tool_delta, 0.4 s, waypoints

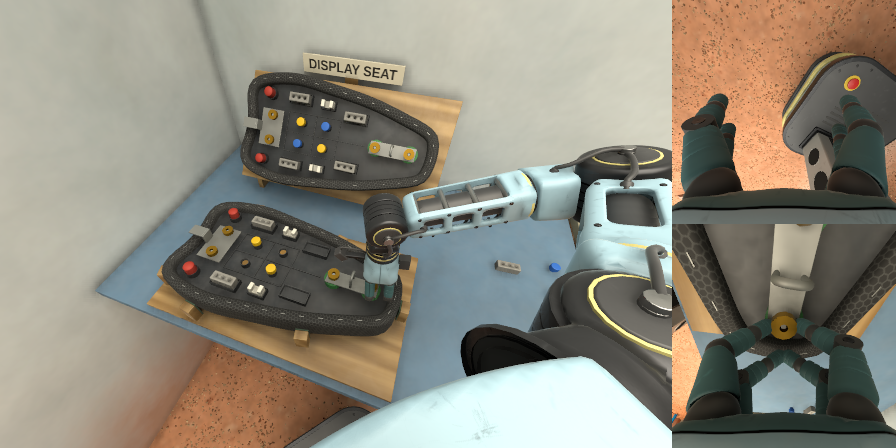R 97 551 282, 9 100 -1, 18 0 98, 18, tips 18 -17 130, 19 17 131, -19 4 126, -19 -5 126. L -285 966 -219, 0 100 0, 54 0 84, 112, tips 19 66 131, 19 -66 131, -19 -66 131, -19 66 131. Base. Head -29 50. Camera 1451, 0 77 64, 100 0 0

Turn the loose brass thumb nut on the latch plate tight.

R501495499503500534485t500535478i500451458m500466469r500535469 L500500500 B500500500
